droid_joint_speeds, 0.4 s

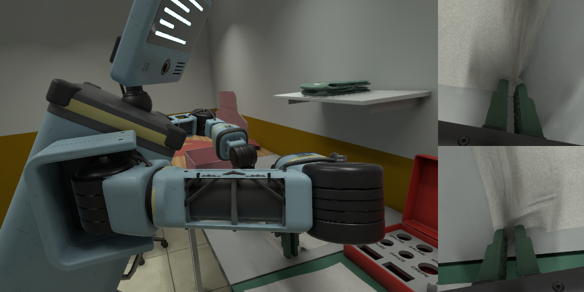R joints 121 34 -106 113 84 -75 -18, 450 -126 13, 0 1 -100, 99 12 0, 11. L joints 121 31 -106 116 83 -76 3, 426 103 13, 0 0 -100, -99 -12 0, 9. Torso joints 356. Base. Camera 134 -691 466, 25 94 -24, 95 -28 -10

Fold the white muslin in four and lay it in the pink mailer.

[0.07, -0.01, 0.00, -0.02, 0.11, -0.02, 0.04, 0.62, 0.05, -0.01, 0.03, 0.00, 0.06, -0.05, -0.04, 0.62, 0.000, 0.000, 0.000, 0.000]
